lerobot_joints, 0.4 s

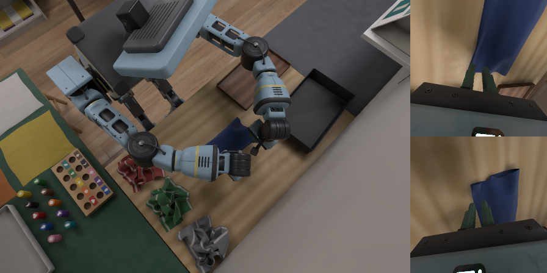R joints 128 2 -97 44 -72 100 -45, 607 -48 55, -26 0 -96, -96 3 26, 15. L joints 127 14 -93 54 104 -102 -51, 611 127 57, -26 0 -97, -96 4 26, 18. Torso joints 306. Base. Camera 701 -241 1004, -23 23 -94, 70 71 0
{"right_j1.pos": 127.7, "right_j2.pos": 1.6, "right_j3.pos": -96.5, "right_j4.pos": 43.9, "right_j5.pos": -72.3, "right_j6.pos": 99.9, "right_j7.pos": -45.4, "right_grip.pos": 13, "left_j1.pos": 126.8, "left_j2.pos": 13.6, "left_j3.pos": -93.3, "left_j4.pos": 53.8, "left_j5.pos": 103.7, "left_j6.pos": -101.5, "left_j7.pos": -51.2, "left_grip.pos": 16, "t1.pos": 306.1, "forward.pos": 0.0, "left.pos": 0.0, "turn_left.pos": 0.0}

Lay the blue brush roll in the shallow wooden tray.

{"right_j1.pos": 131.9, "right_j2.pos": 7.9, "right_j3.pos": -97.6, "right_j4.pos": 56.6, "right_j5.pos": -71.9, "right_j6.pos": 96.6, "right_j7.pos": -39.7, "right_grip.pos": 13, "left_j1.pos": 129.1, "left_j2.pos": 16.5, "left_j3.pos": -92.0, "left_j4.pos": 61.7, "left_j5.pos": 102.7, "left_j6.pos": -99.9, "left_j7.pos": -46.3, "left_grip.pos": 16, "t1.pos": 306.3, "forward.pos": 0.0, "left.pos": 0.0, "turn_left.pos": 0.0}
